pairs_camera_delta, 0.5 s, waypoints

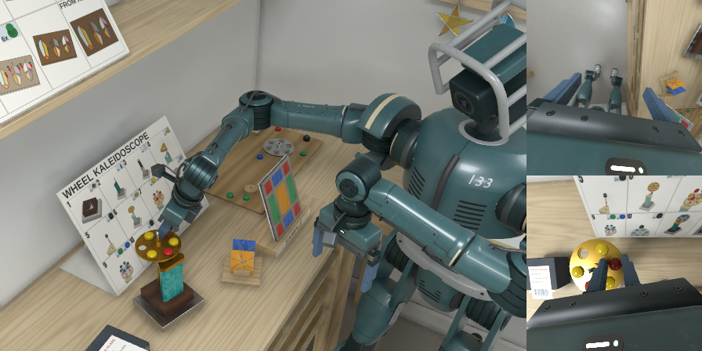R -233 126 1398, -48 63 61, 27 -56 78, 26. L 148 174 1137, -6 80 59, -69 -46 55, 110. Base. Camera 1145, 6 -80 -60

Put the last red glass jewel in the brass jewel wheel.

R: position x=+2 y=-55 z=+42 rotation rx=-0.2 ry=+3.3 rz=+2.5 grip=+7 | L: position x=+0 y=+0 z=+0 | base forward=+0 left=+0 turn_left=+0.0
